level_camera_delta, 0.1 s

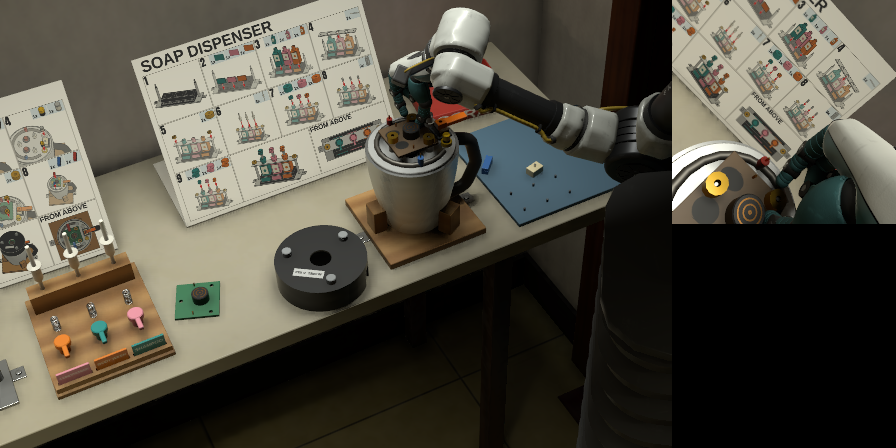R 37 1147 1415, 1 100 0, -61 1 79, 11, tips 15 28 124, 16 66 126, 6 43 74, -10 40 66, -22 39 59. Base. Camera 2150, -5 70 71, 100 7 0

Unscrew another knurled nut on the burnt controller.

R501502500500500500494t500504500i500495499m500500500r500500499l500500500 B500500500
